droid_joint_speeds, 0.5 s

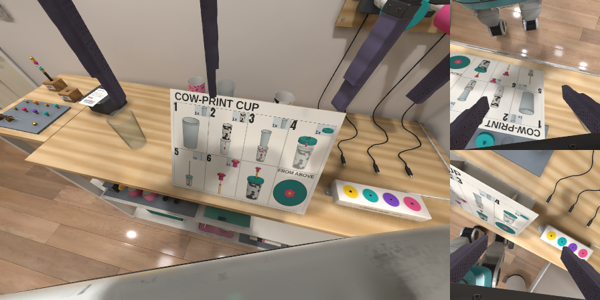R joints -9 128 39 112 -45 95 -139, 331 -291 1184, 0 0 -100, 0 -100 0, 128. L joints 133 20 -96 92 131 -98 73, 370 49 1200, 0 0 -100, 0 100 0, 128. Torso joints 379. Base. Head -8 53. Camera 144 -10 1340, 59 -8 -80, -14 -99 0

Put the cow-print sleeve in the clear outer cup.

[0.00, 0.00, 0.00, 0.00, 0.00, 0.00, 0.00, 0.00, 0.00, 0.00, 0.00, 0.00, 0.00, 0.00, 0.00, 0.00, 0.000, 0.000, 0.000, 0.502, 0.00, 0.00]
